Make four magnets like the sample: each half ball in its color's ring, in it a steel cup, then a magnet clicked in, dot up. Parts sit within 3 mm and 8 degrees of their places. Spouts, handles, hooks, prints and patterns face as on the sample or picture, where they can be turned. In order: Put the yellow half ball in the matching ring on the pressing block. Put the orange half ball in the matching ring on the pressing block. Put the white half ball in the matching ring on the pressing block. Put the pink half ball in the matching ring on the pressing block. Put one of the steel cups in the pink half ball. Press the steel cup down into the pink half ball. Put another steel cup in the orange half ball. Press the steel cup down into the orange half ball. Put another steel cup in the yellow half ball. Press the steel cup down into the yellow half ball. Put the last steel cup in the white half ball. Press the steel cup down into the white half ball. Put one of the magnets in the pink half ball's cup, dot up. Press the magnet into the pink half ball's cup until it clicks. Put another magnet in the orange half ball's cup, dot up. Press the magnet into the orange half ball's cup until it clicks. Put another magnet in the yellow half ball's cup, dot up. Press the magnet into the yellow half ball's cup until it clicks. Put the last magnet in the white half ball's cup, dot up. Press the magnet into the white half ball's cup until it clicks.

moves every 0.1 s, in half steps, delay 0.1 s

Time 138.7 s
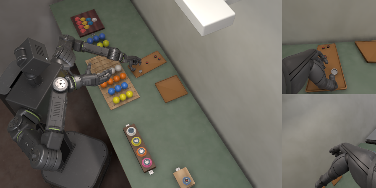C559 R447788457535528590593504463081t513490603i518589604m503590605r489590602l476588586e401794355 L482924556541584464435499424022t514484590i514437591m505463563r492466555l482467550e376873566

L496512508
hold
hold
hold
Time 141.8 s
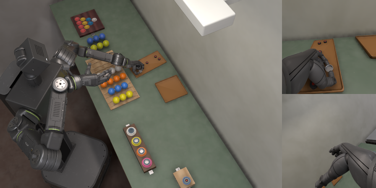C559 R447788457535528590593504463081t513490603i518589604m503590605r489590602l476588586e401794355 L487934554542584465436500423010t515477590i515446591m505463560r492466553l482467549e381880561

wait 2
L499496498m500500498r500499498l500499499
L499488498
L499468498
L497446499500502500500t499499500i500503499e497470524
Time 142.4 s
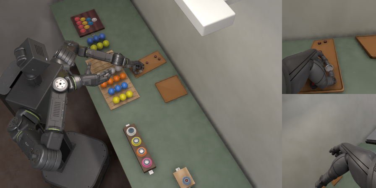C559 R447788457535528590593504463081t513490603i518589604m503590605r489590602l476588586e401794355 L487934554541584465436499423009t515476590i515446591m505463556r492466550l482466546e381880561

L497414499500506500500m500500501e497448538
L496392493500510500500e498434547
L494386466500516500500t500499499r500500501e500436543
L491398434500520500500e504452531
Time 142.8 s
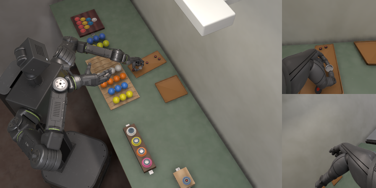C559 R447788457535528590593504463081t513490603i518589604m503590605r489590602l476588586e401794355 L487922554541584464434499425010t514476591i515446591m505463556r492466550l482466546e380873566

L486428398500524500500e511476517
L483460376500526500500e518498502
L481484361500526500500e525514495
L482494355500528500500i500504499r500499499e535522491
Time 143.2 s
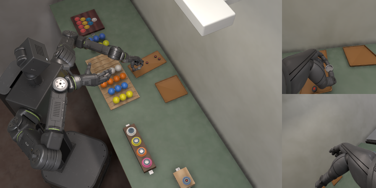C559 R447788457535528590593504463081t513490603i518589604m503590605r489590602l476588586e401794355 L486910544537584460427500432009t515476590i515446591m505463557r492466551l482466546e381868570

L480498354499530498500t500498500e543524488
L480500354499530498500t500498499m500500499l500500499e550528485
L480500354497530499500
L480502354498530501500
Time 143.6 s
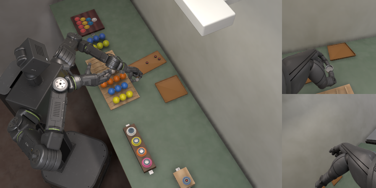C559 R447788457535528590593504463081t513490603i518589604m503590605r489590602l476588586e401794355 L483909518530584455417500445009t515477591i515447592m505463557r492465550l482466546e387872568

L482500353498532501500
L482502353500532500500
L481500351500532500500
L481500351500532500500e564558430
